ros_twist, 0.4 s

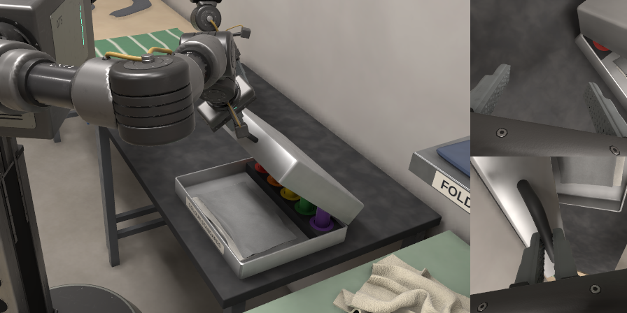R 486 -65 289, 19 60 -78, -73 -44 -52, 12. L 490 298 195, 47 -16 -87, -32 -95 0, 86. Base. Camera 486 -1074 863, 1 84 -55, 100 3 6

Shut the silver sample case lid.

right_twist: {linear: {x: -0.121, y: -0.073, z: -0.196}, angular: {x: -0.12, y: 0.19, z: 0.01}}
right_gripper: {position: 0.009}
left_twist: {linear: {x: 0.000, y: 0.000, z: 0.000}, angular: {x: 0.00, y: 0.00, z: 0.00}}
left_gripper: {position: 0.086}
cmd_vel: {linear: {x: 0.000, y: 0.000}, angular: {z: 0.000}}
